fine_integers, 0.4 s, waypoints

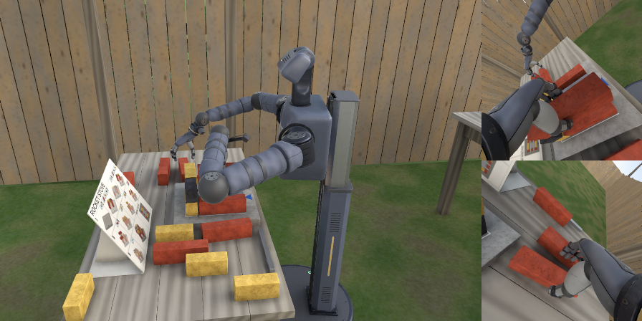R 586 -368 109, 0 0 -100, 96 28 0, 72, tips 15 3 124, 21 90 126, 4 90 126, -13 91 122, -27 92 108. L 351 6 237, 0 -1 -100, -18 98 -1, 44, tips 16 -15 124, 21 -74 125, 4 -74 125, -13 -74 121, -27 -73 109. Base. Camera 199 1432 951, 5 -90 -43, -100 -5 0
58585,-36820,10921,-18811,-25122,-1,7225,1503,296,12447,2069,9017,12573,400,9025,12587,-1273,9088,12161,-2747,9192,10827,35105,609,23730,2808,-31278,142,4415,1577,-1495,12440,2144,-7402,12531,429,-7417,12520,-1262,-7402,12141,-2701,-7320,10908,0,0,0

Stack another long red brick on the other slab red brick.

58543,-36818,7487,-18812,-25127,-10,6283,1503,796,12447,2069,8717,12573,401,8433,12589,-1273,8588,12162,-2733,8560,10872,35085,474,21803,2804,-31288,114,2949,1374,-4695,11640,2083,-5660,12115,429,-6517,12320,-1183,-7078,12075,-2702,-7220,10908,3,0,1
